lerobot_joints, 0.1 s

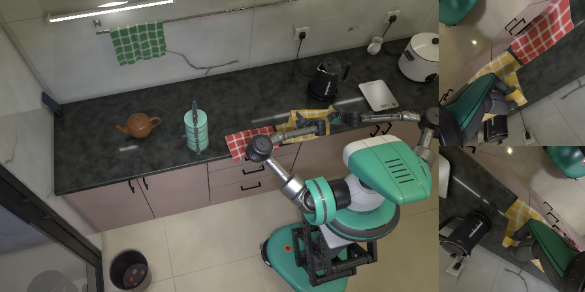R joints 106 50 -100 127 51 -76 -97, 523 -135 1091, 99 0 -16, -16 0 -99, 0, tips 15 42 125, 21 52 126, 5 50 125, -10 43 56, -22 42 51. L joints 111 34 -106 120 53 -76 -86, 526 62 1089, 99 0 -14, 14 0 99, 0, tips 14 -40 125, 21 -50 125, 6 -47 125, -10 -43 56, -22 -42 51. Torso joints 298. Base. Camera -394 699 2518, 50 -13 -85, -25 -97 -1
{"right_j1.pos": 105.5, "right_j2.pos": 50.5, "right_j3.pos": -100.4, "right_j4.pos": 126.7, "right_j5.pos": 51.3, "right_j6.pos": -76.0, "right_j7.pos": -96.7, "right_grip.pos": 0, "right_thumb_x.pos": 14.7, "right_thumb_y.pos": 41.7, "right_thumb_z.pos": 124.7, "right_index_x.pos": 20.9, "right_index_y.pos": 51.8, "right_index_z.pos": 126.1, "right_middle_x.pos": 4.8, "right_middle_y.pos": 50.0, "right_middle_z.pos": 125.0, "right_ring_x.pos": -9.8, "right_ring_y.pos": 42.9, "right_ring_z.pos": 55.8, "right_little_x.pos": -21.9, "right_little_y.pos": 41.6, "right_little_z.pos": 50.6, "left_j1.pos": 110.8, "left_j2.pos": 34.4, "left_j3.pos": -105.8, "left_j4.pos": 120.2, "left_j5.pos": 52.8, "left_j6.pos": -76.3, "left_j7.pos": -86.1, "left_grip.pos": 0, "left_thumb_x.pos": 14.1, "left_thumb_y.pos": -39.7, "left_thumb_z.pos": 125.2, "left_index_x.pos": 20.8, "left_index_y.pos": -49.8, "left_index_z.pos": 125.4, "left_middle_x.pos": 6.0, "left_middle_y.pos": -47.4, "left_middle_z.pos": 125.5, "left_ring_x.pos": -10.0, "left_ring_y.pos": -43.0, "left_ring_z.pos": 55.9, "left_little_x.pos": -21.7, "left_little_y.pos": -41.8, "left_little_z.pos": 50.9, "t1.pos": 298.0, "forward.pos": 0.0, "left.pos": 0.0, "turn_left.pos": 0.0}

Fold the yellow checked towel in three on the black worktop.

{"right_j1.pos": 104.0, "right_j2.pos": 48.3, "right_j3.pos": -100.7, "right_j4.pos": 121.1, "right_j5.pos": 52.7, "right_j6.pos": -73.7, "right_j7.pos": -99.6, "right_grip.pos": 0, "right_thumb_x.pos": 18.3, "right_thumb_y.pos": 71.5, "right_thumb_z.pos": 110.4, "right_index_x.pos": 19.3, "right_index_y.pos": 35.6, "right_index_z.pos": 119.0, "right_middle_x.pos": 4.5, "right_middle_y.pos": 36.8, "right_middle_z.pos": 117.4, "right_ring_x.pos": -9.9, "right_ring_y.pos": 43.1, "right_ring_z.pos": 55.7, "right_little_x.pos": -21.5, "right_little_y.pos": 41.6, "right_little_z.pos": 50.5, "left_j1.pos": 108.9, "left_j2.pos": 32.9, "left_j3.pos": -106.0, "left_j4.pos": 114.4, "left_j5.pos": 54.7, "left_j6.pos": -73.6, "left_j7.pos": -89.9, "left_grip.pos": 0, "left_thumb_x.pos": 18.3, "left_thumb_y.pos": -71.2, "left_thumb_z.pos": 110.5, "left_index_x.pos": 18.9, "left_index_y.pos": -34.0, "left_index_z.pos": 118.6, "left_middle_x.pos": 4.6, "left_middle_y.pos": -33.6, "left_middle_z.pos": 116.9, "left_ring_x.pos": -10.1, "left_ring_y.pos": -43.3, "left_ring_z.pos": 55.7, "left_little_x.pos": -21.4, "left_little_y.pos": -41.7, "left_little_z.pos": 50.9, "t1.pos": 298.0, "forward.pos": 0.0, "left.pos": 0.0, "turn_left.pos": 0.0}
